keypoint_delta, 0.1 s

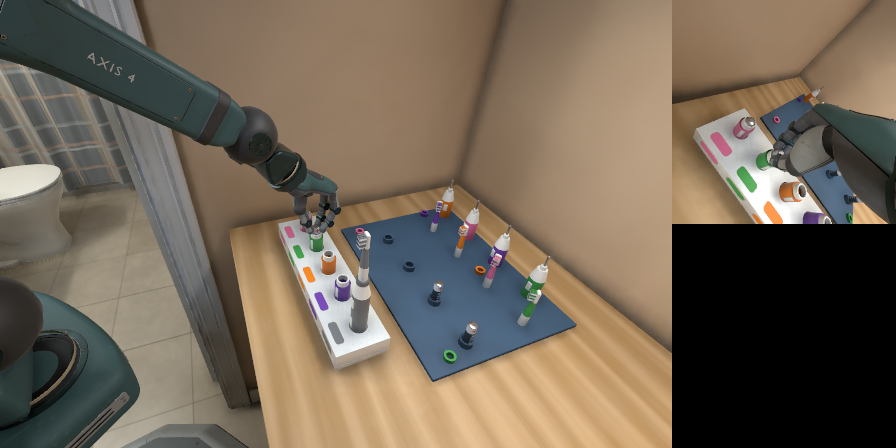R -32 390 507, 0 100 -2, 80 2 59, 6, tips 15 36 124, 21 57 125, 4 57 125. Base. Camera 485, 1 61 79, 100 -2 0

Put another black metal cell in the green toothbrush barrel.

R500500500505501504495501497t501507498i500496499m500497499 B500500500
